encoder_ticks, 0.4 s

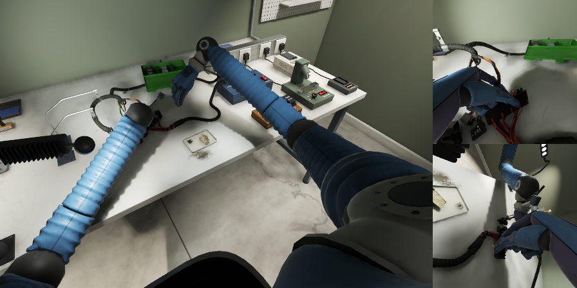R joints 47 37 -27 79 95 -94 -88, 792 -323 104, 21 23 -95, -33 93 15, 0, tips 14 39 143, 16 54 142, 6 34 73, -10 36 58. L joints 45 2 -52 82 -1 -68 94, 845 -211 36, 32 -52 -79, -89 -44 -7, 0, tips 23 -37 145, 14 -66 142, 7 -38 68, -10 -36 58. Torso joints 438. Camera 67 -46 638, 59 -37 -72, -53 -85 0
2577,2472,1741,2951,3128,974,1046,0,14,39,143,16,54,142,6,34,73,-10,36,58,2557,2069,1456,2980,2037,1278,3121,0,23,-37,145,14,-66,142,7,-38,68,-10,-36,58,438

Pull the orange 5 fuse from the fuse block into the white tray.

2360,2593,1828,3215,3144,1212,1117,0,12,50,141,17,40,137,7,34,70,-10,36,58,2557,2066,1455,2975,2035,1274,3124,0,19,-77,134,22,-12,113,7,-37,66,-10,-36,58,439
